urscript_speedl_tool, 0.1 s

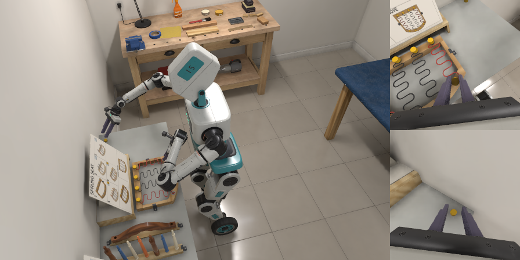R -715 1500 1378, -54 74 -40, -60 -1 80, 41. L -274 1492 1148, -46 88 9, 20 1 98, 23. Base. Camera 1568, -4 74 68, 100 6 0

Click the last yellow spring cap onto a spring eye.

speedl(in_tool([-0.037, 0.003, 0.061, 0.00, 0.00, 0.00]), a=5) # right
rq_move(172) # right
speedl(in_tool([-0.028, -0.002, 0.031, -0.08, -0.02, -0.04]), a=5) # left
rq_move(231) # left
set_base([0.000, 0.000, 0.00])
